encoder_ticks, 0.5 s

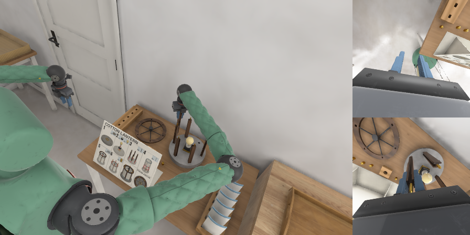R joints 78 35 -80 91 80 -92 11, 851 -132 1030, 0 0 -100, 70 -72 0, 15. L joints 97 89 -100 134 -92 87 50, 503 455 1082, 0 0 -100, 7 -100 0, 36. Torso joints 768. Base. Camera 2 -463 1981, 63 26 -73, 49 -86 11
2935,2448,1133,3087,2956,1000,2174,15,3148,3060,912,3578,996,3043,2611,36,768,0,0,2048

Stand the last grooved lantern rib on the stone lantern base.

2939,2522,1135,3042,2969,1012,1913,0,3148,3060,911,3576,996,3042,2610,36,768,0,0,2048
